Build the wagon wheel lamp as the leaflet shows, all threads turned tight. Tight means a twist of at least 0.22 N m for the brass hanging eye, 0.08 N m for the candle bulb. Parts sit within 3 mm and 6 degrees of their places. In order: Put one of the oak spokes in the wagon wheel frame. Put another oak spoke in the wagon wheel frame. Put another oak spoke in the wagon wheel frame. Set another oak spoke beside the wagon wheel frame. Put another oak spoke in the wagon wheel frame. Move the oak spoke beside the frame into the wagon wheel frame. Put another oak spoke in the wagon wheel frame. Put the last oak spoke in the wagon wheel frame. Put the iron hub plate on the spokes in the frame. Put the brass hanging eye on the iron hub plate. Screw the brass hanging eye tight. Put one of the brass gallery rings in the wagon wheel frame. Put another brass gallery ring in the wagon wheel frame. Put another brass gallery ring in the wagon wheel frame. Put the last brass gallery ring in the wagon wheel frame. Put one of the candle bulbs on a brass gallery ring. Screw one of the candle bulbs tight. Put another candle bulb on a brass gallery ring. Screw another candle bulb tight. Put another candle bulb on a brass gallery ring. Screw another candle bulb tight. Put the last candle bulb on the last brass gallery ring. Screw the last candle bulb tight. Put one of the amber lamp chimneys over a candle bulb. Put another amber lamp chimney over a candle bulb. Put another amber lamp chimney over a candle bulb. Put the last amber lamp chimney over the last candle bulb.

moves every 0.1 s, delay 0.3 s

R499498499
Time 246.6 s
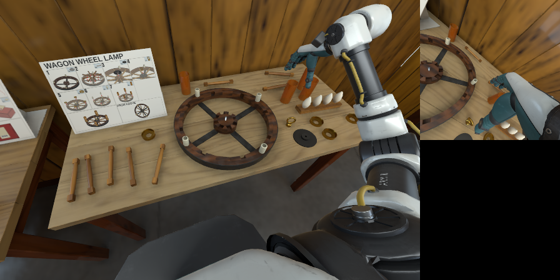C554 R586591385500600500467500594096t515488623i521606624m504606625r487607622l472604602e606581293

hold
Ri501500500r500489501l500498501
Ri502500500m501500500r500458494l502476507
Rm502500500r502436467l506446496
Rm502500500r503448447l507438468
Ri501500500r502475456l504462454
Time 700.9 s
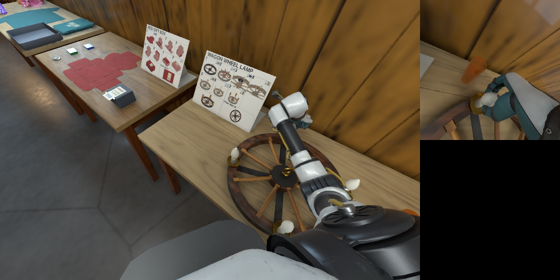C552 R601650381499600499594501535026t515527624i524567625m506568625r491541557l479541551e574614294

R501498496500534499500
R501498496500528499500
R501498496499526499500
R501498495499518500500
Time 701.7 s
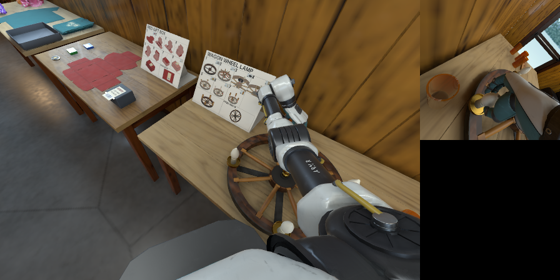C552 R601650380500600498583499444026t510526624i525566625m506568625r490543556l478542551e558593317

R499497497
hold
hold
Rt508519495
R500498498t505512498i498494499m500494498
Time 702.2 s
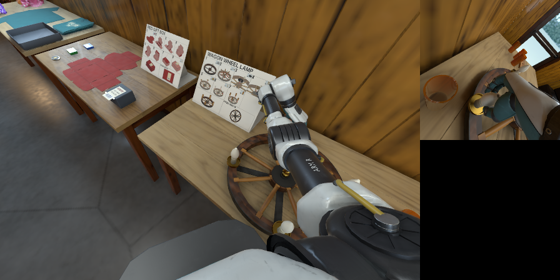C552 R601650380500600498583499444026t512526624i525567625m506568625r490543556l478542551e558593317

R501498497500497500500t501503500i500499500m500499500
R501498497500492500500t500499500i500502500m500502500
R501498497500482500500t500497500i500504500m500504500
R500499497500474500500t500496500i500505500m500505500
R500499498500469501500m500503500
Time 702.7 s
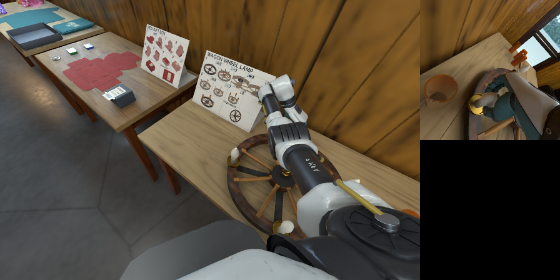C552 R601650380500600498584499445027t512525625i525567626m506568625r490543556l478542551e558594317

R500498499501462501500
R499497499501454501500t501499500r500498503l500499503
R498498498500449501500i499500500
R498497499500451501500t502500500r500499502
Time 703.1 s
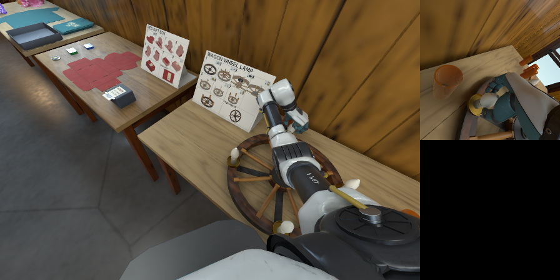C552 R601650380500600498597500474036t512521625i525572626m506573625r490543556l478542551e563606307

R498497499500466500500r500497504l501499504
R498497499501485500500l500500503
R499498500r500498504l500500503
Rl500500502
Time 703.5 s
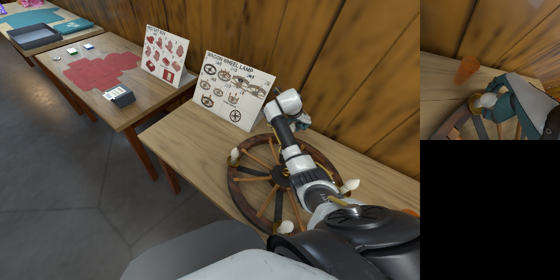C552 R601650380500600498592501538037t513520625i524573626m506573625r490542559l478541553e577615291

Rr500500502
Rl500500502
Rr500501501
R500499500r500501501
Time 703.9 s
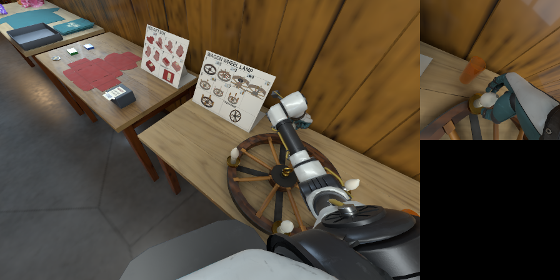C552 R601649380500600499586501550037t514520625i524573626m506573625r490539563l478540557e581615288

Rr500501502l501499501
R500499500
hold
hold
hold
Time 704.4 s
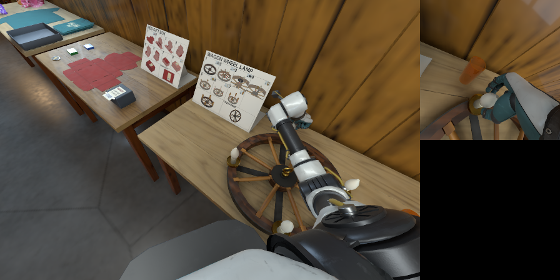C552 R601650381500600499587501550037t514520625i524573626m506573625r490540565l478540559e580615288

Rt501507500i500494500m500495500
hold
Rt501501500i500494500m500495500
Ri500494500m500495500
Ri500496500m500495500
Ri499499499m500495500
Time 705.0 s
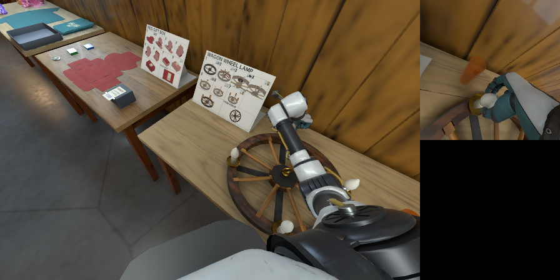C552 R601650381500600499587501550030t515523625i524567626m506568625r490540566l479539560e581615288

Rt501509498i499496499m500498499r500500499
Rt501517496i499493498m500496498r500500497l500500498
Rt501520495i499491498m500495497
Rt501517496r500500497l501500497
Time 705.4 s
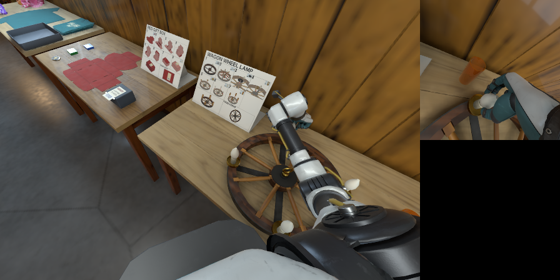C552 R601650381500600499587501550029t515521625i524565625m506565626r490540566l479539560e581615288

Rr500500497
Rm500494498r500500497l501501497
R499497499500501500500r500500497
R499497499500504500500
R499498499500513500500r500500497l500500498
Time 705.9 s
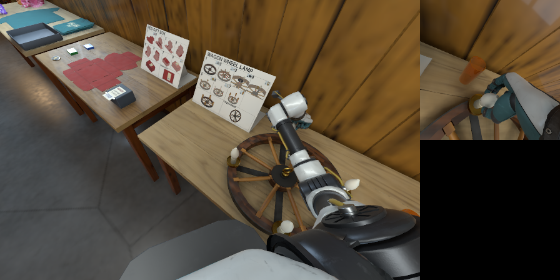C552 R601650381500600499587501550027t515523624i524565626m506565625r490540562l479539556e581615288

R500498499500529500500
R500498499500543499500t503517496m499493497r500501498l500500498
R500498499499550499500t506519496i498491497m499492497l500501498
R499497499499547499500t509521495i498490497m499492497r499501499
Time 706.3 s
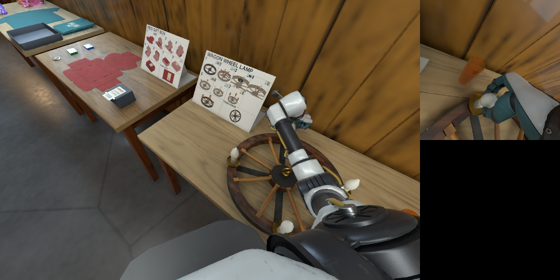C552 R601650381499600499592501539026t513523624i524564626m506565625r491540559l479540554e575614293

R499497498500538499500t511521495m500491497r499501499
R500497499500529499500t513520495i498489497l500501499
R500497500500525499500t516520495i497489496r500501499
R500497500500524500500
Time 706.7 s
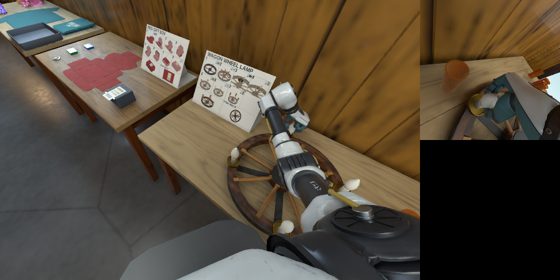C552 R602650380499600498599500483024t508525624i525563625m506564625r490541557l479541552e565607305

R500496501501516500500t520520495i497488496r500502499
hold
hold
hold
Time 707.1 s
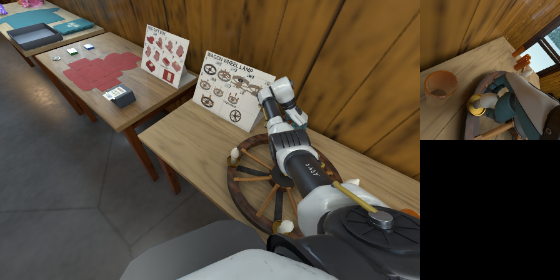C552 R601650380500600497586499449021t505527623i524564625m506562624r490542556l478542551e559595317

R500499499500500500500
Ri497486495
R500498500
hold
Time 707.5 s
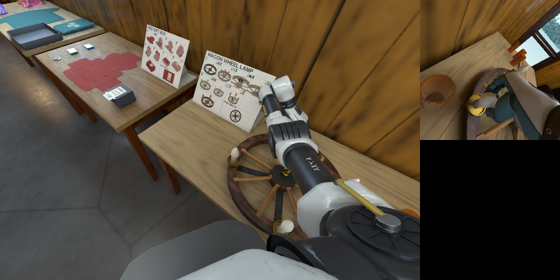C552 R601650380500600497583499444020t506528623i525564625m506561624r490543556l478542551e558592318

R499498499500500500500
hold
hold
Ri496484494m499497498
hold
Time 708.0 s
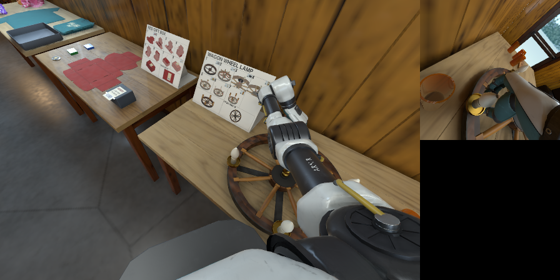C552 R601650379500600496583498444019t507528623i525564626m506560624r490543556l478542551e558593318

R501498501t510510498i498491497m500499499
R502496504503501500500t500501500i501499500m501501501
R503496506t499498500i502502500m501503501
R503496505t500496500i501503500m500505501
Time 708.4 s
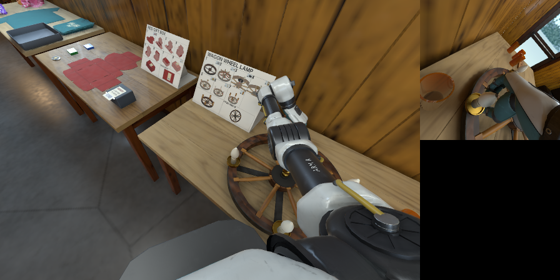C552 R601650379500600496583498444019t509528623i523565625m505559623r490543556l478542551e558593318

Rt504491500i500509499m500511500r500499502l500499501
Rt508479500i500520500m500522500r500498504l500498504
Rt509477500i500519500m501527499r500499503l500499503
Rt506488501m500516500r500499506l501499505
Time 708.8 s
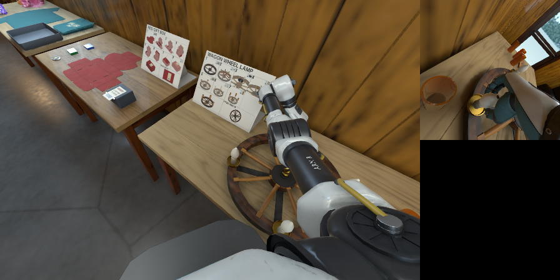C552 R602650380500600498582499443028t506523623i524568626m506565625r490543556l478542551e558591319

Rt502498501i499504500m500504501
Rt500503501r500500504l500500503
Rr500500502l500500502
Rm500499500r500500502l500500502
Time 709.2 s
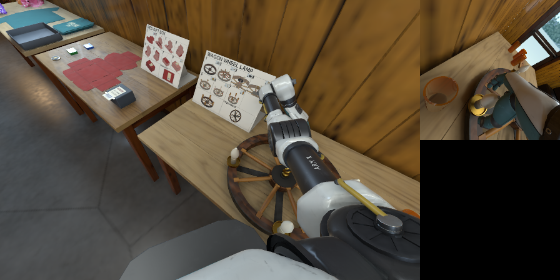C552 R602650381500600498582499443071t515503624i524587626m506590624r490541561l478540556e558591318

R499497498
R499496498
R499489498r500499501l501499501
R500477497
R500469500501496500500
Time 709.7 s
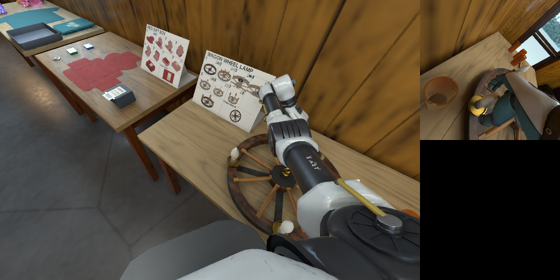C552 R602650381500600498582499443067t515506625i524588626m506587625r490541565l478540559e558591318

R502468505501487500500
R503476511500477500500
R504488516500470500500
R504498518500466500500
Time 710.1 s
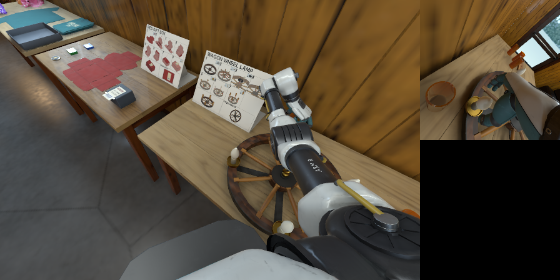C552 R602640382500600499586500449067t515506625i524588626m506587625r490540566l479539560e560594316

R505502518501465500500
R505502518501464500500
R505502517501464500500
R504502517501464500500
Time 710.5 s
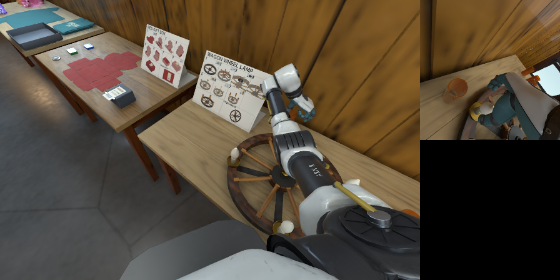C552 R604638388500600498599500485067t515506625i524588626m506587625r490540566l479539560e562598314

R505502517501465500500
R505502518501465500500
R505502518501466500500
R504502518501469501500
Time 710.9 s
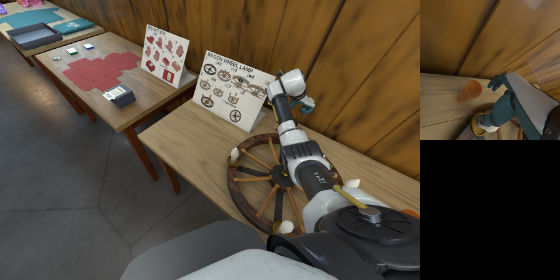C552 R606640397500600499592500540067t515506625i524588626m506587625r490540566l479539560e570603307

R505502516501475501500
R503501512501483500500
R502499505501492500500
R500498500
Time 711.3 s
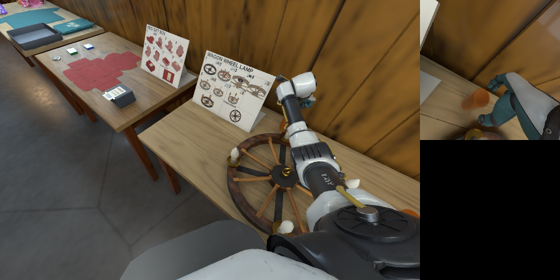C552 R608641404500600499569500572067t515506625i524588626m506587625r490540566l479539560e574602306

hold
R499498498500500500500
hold
hold
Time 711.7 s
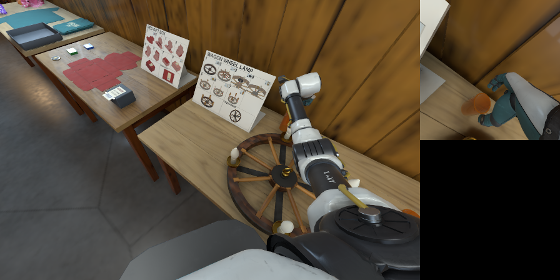C552 R609642406500600500561500579067t515506625i524588626m506587625r490540566l479539560e575600308

hold
hold
R498497498
hold
R498498498
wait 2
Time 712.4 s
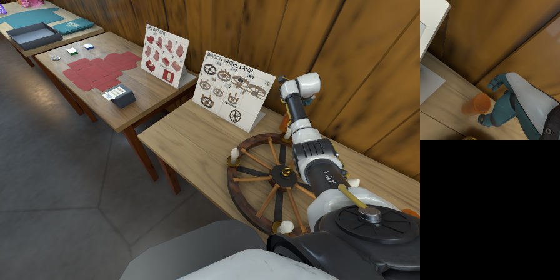C552 R609642406500600500561500579067t515506625i524588626m506587625r490540566l479539560e575600308

hold
R499510498
R499522498
R499527498
R499521498
R499512498
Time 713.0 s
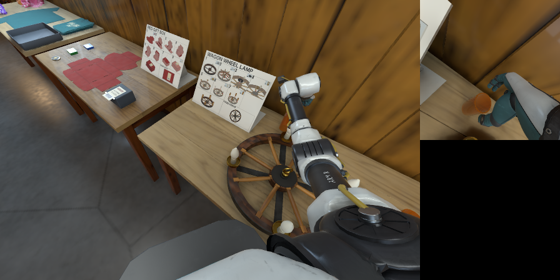C552 R608645406500600500561500579067t515506625i524588626m506587625r490540566l479539560e573600308

hold
hold
hold
hold
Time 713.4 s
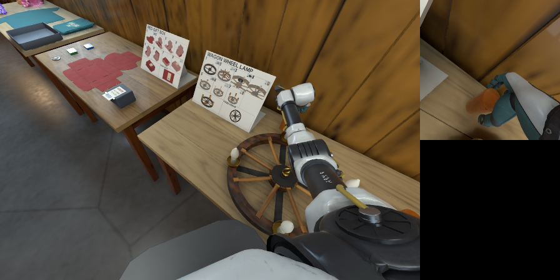C552 R608653406500600500561500579067t515506625i524588626m506587625r490540566l479539560e572601308

Rt500503500i500496500m500495500
hold
Rt500503500m500495500
Rt500503500i500496500m500495500
Rt500503500i500496500m500495500
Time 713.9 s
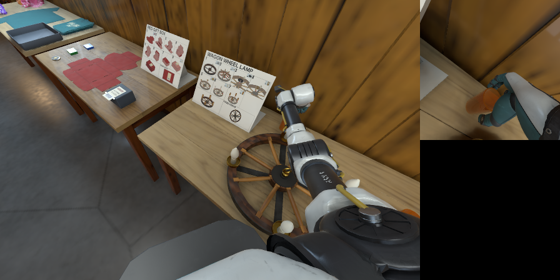C552 R608653406500600500561500579063t515507625i524586626m506585625r490540566l479539560e572601308

Rt500503500i500496500m500495500
Rt500503500i500495500m500495500
Rt500504500i500495500m500495500
Rt500504500i500495500m500495500
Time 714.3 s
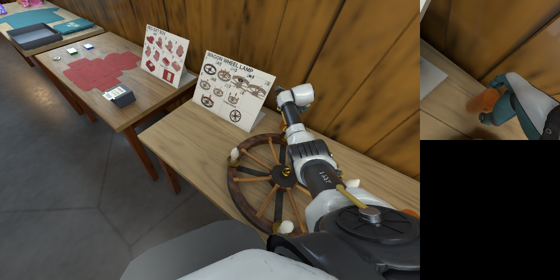C552 R608653406500600500561500579054t515511625i523580626m506578625r490540566l479539560e572601308

Rt500499500i500494500m500500499
Rt500501500i500499500m500499500
Rt500506499i500498499m500497499r500500499l500500499
Rt501512499i500497499m500495499r500500497l500500498
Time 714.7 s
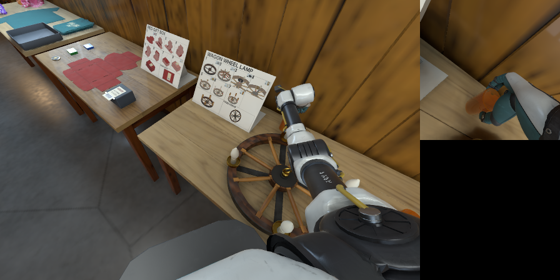C552 R608653406500600500561500579049t515511625i524575626m506575626r490540566l479539560e572601308

Rt501514498i499495499m500493498l501500497
R499495498t501512499i499494499r500500497
R499483498t501513499i499493499m500492498r500500497l501501497
R500468498r500500497
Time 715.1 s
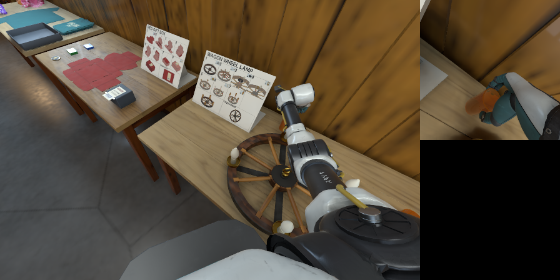C552 R608653406500600500561500579047t515513624i524575625m506575625r490540564l479539558e572601308

R500454499r500500497l500500498
R499446498r500500497l500500498
R499441498
R498440497r500501498l500501498
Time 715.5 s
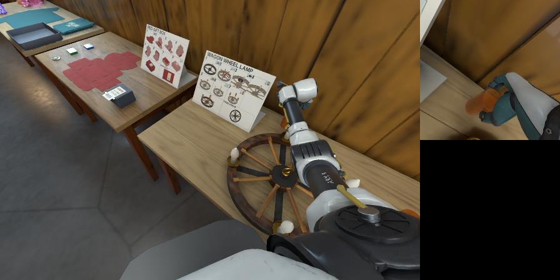C552 R608643406500600500561500579047t515513625i523574625m506574625r490540560l479540555e575600307

R497440493
R495444485
R493455471t500513498i500494499r499501498l500501499
R489470459
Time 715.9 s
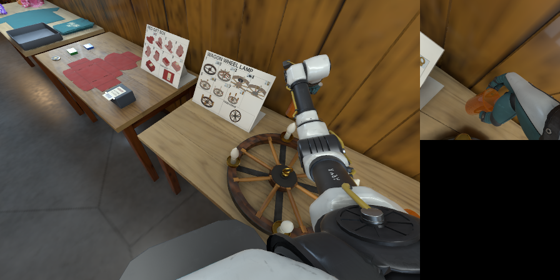C552 R608620405500600500561500579047t515513625i523574625m506574625r491541558l479540553e578595309

R486486451
R486499451t500513499r500502499l500501499
R488510462
R491515477
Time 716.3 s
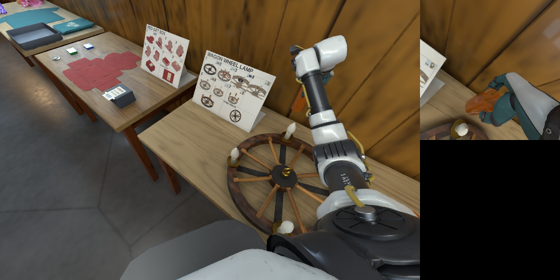C552 R604607391501600501561499579047t515513624i524574625m506574625r490541556l478541552e591597299

R494513489
hold
hold
hold
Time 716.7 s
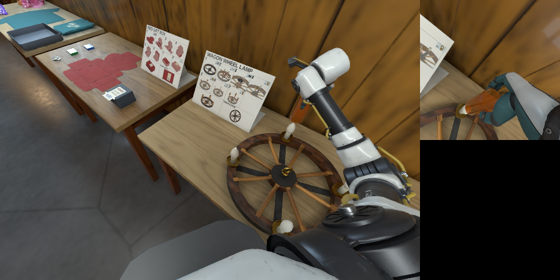C552 R601612381500600500561500579047t515512624i524574625m506574625r490543556l478542551e603595288

hold
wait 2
R500499500
hold
hold
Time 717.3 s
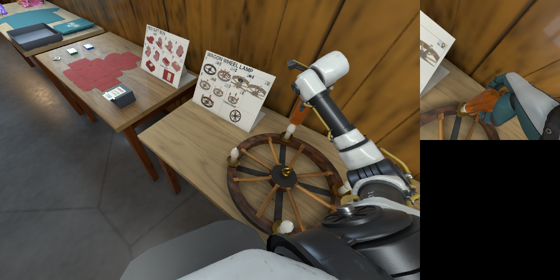C552 R601612381500600500561500579047t515512624i524574625m506574625r490543556l478542551e603595288

hold
R499509500
R500521501
R500531500499500500500t502513498
